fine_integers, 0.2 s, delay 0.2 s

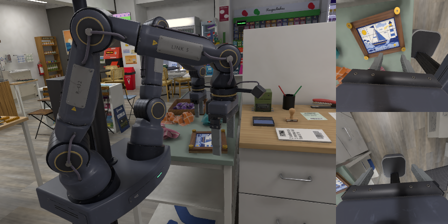R 445 5 306, 0 0 -100, 0 -100 0, 110. L 146 526 201, 0 0 -100, 2 -100 0, 50. Base. Camera 628 -571 576, -50 82 -28, 86 50 -8
44535,495,30588,31396,0,-31,11000,14596,52640,20128,-31393,-304,-67,5032,0,0,0

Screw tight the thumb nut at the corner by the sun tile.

done
